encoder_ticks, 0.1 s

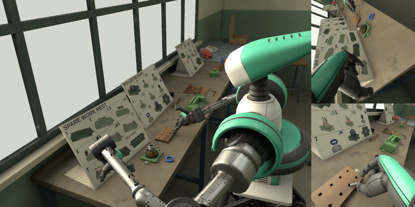R joints 42 66 -63 134 8 -99 140, 447 -282 48, 51 5 -86, 32 -94 14, 8, tips 15 30 125, 16 63 126, 6 44 75, -10 41 66, -22 39 59. L joints 52 74 -41 107 103 -66 -73, 496 283 147, 42 7 -91, -2 100 6, 39, tips 15 -10 125, 15 -83 126, 6 -44 74, -10 -40 66, -22 -39 59. Torso joints 274. Base. Camera -14 896 782, 40 -81 -42, -90 -43 -3
2524,2802,1331,3567,2142,918,3637,8,15,30,125,16,63,126,6,44,75,-10,41,66,-22,39,59,2645,2888,1586,3263,3218,1300,1213,39,15,-10,125,15,-83,126,6,-44,74,-10,-40,66,-22,-39,59,274,0,0,2048

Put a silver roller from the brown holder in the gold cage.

2550,2815,1338,3561,2195,951,3530,8,15,30,124,15,63,126,6,44,75,-10,41,65,-21,39,59,2645,2888,1586,3263,3218,1300,1213,39,15,-10,125,15,-84,126,6,-44,74,-10,-40,66,-21,-40,59,274,0,0,2048
